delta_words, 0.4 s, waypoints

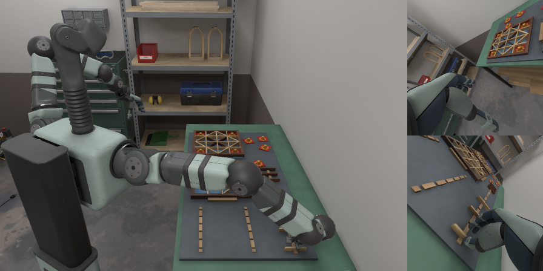R 316 785 682, 0 100 1, -1 -1 100, 17, tips 12 25 105, 20 54 105, 5 54 105, -8 34 55. L -312 581 1256, 0 100 0, -49 0 -87, 81, tips 13 10 103, 18 -89 104, 3 -89 105, -11 -90 102. Base. Camera 834, 0 48 88, 100 -1 0

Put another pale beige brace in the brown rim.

R down 14 cw 1t500501500i500500500m500499500r500500500 L right 0 tipaway 0 B500500500
